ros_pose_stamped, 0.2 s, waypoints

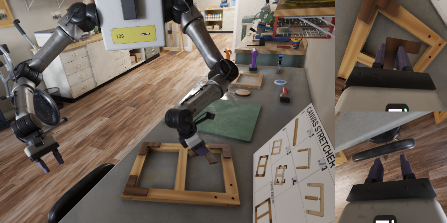R 539 -305 101, 36 43 -83, 77 -64 0, 43. L 502 250 94, -9 47 -88, 98 18 0, 29. Camera 1118 141 615, -87 -1 -49, 3 100 -8
right_pose: {position: {x: 0.5388, y: -0.3055, z: 0.1009}, orientation: {x: -0.865, y: -0.407, z: -0.265, w: 0.125}}
right_gripper: {position: 0.0426}
left_pose: {position: {x: 0.5022, y: 0.2497, z: 0.0941}, orientation: {x: -0.619, y: -0.745, z: -0.157, w: 0.190}}
left_gripper: {position: 0.0286}

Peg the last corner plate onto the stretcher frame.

right_pose: {position: {x: 0.5316, y: -0.3184, z: 0.1009}, orientation: {x: -0.870, y: -0.396, z: -0.266, w: 0.122}}
left_pose: {position: {x: 0.5083, y: 0.2375, z: 0.0943}, orientation: {x: -0.629, y: -0.738, z: -0.159, w: 0.187}}
left_gripper: {position: 0.0006}
